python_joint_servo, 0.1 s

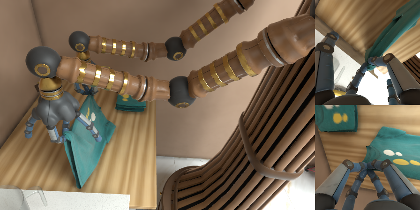R joints -2 36 -24 67 4 -104 -30, 768 -103 196, 2 -17 -99, 61 78 -12, 4, tips 0 -13 176, 13 -2 175, -2 11 175, -14 2 176. L joints -32 36 49 88 -29 -111 75, 721 250 264, 0 0 -100, 13 -99 -1, 3, tips 0 15 175, 116 0 177, 0 -7 172, -116 0 177. Torso joints 600. Camera 415 692 827, 1 -77 -63, -99 -10 12
right.servo_j([-0.031, 0.634, -0.419, 1.177, 0.076, -1.807, -0.531])
right.gripper.move(0.004)
right.move_thumb(0.000, -0.013, 0.176)
right.move_index(0.013, -0.002, 0.175)
right.move_middle(-0.002, 0.011, 0.175)
right.move_ring(-0.014, 0.002, 0.176)
left.servo_j([-0.556, 0.632, 0.853, 1.544, -0.503, -1.944, 1.313])
left.gripper.move(0.003)
left.move_thumb(0.000, 0.015, 0.175)
left.move_index(0.116, 0.000, 0.177)
left.move_middle(0.000, -0.007, 0.172)
left.move_ring(-0.116, 0.000, 0.177)
torso.move(0.600)

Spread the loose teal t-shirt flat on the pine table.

right.servo_j([-0.033, 0.629, -0.414, 1.177, 0.072, -1.805, -0.534])
right.gripper.move(0.000)
right.move_thumb(0.000, -0.006, 0.172)
right.move_index(0.003, 0.000, 0.170)
right.move_middle(0.000, 0.003, 0.170)
right.move_ring(-0.002, 0.000, 0.169)
left.servo_j([-0.556, 0.628, 0.854, 1.543, -0.501, -1.941, 1.315])
left.gripper.move(0.000)
left.move_thumb(0.000, 0.012, 0.173)
left.move_index(0.115, 0.000, 0.177)
left.move_middle(0.000, -0.002, 0.169)
left.move_ring(-0.115, 0.000, 0.177)
torso.move(0.625)
